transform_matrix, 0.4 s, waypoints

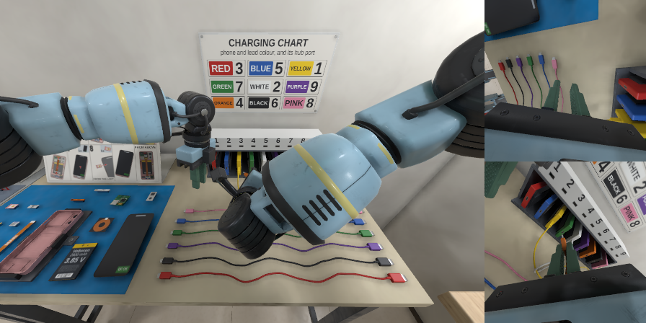R 553 -22 109, 93 -7 -37, 28 -51 81, 7. L 559 127 91, -16 9 -98, 92 -35 -18, 21. Base. Head 0 37. Camera 217 0 425, 80 0 -61, 0 -100 0
right matrix: 0.249 0.283 0.926 0.553 0.856 -0.511 -0.074 -0.022 0.452 0.811 -0.370 0.109; gripper: 0.007
left matrix: 0.360 0.919 -0.158 0.559 0.932 -0.350 0.089 0.127 0.027 -0.179 -0.983 0.091; gripper: 0.021
base: 0.000 0.000 0.000
head: 0.000 0.650

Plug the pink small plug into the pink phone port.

right matrix: 0.493 0.243 0.835 0.580 0.586 -0.802 -0.113 -0.077 0.643 0.545 -0.538 0.107; gripper: 0.000
left matrix: 0.031 0.999 -0.025 0.525 1.000 -0.031 0.002 0.173 0.002 -0.025 -1.000 0.044
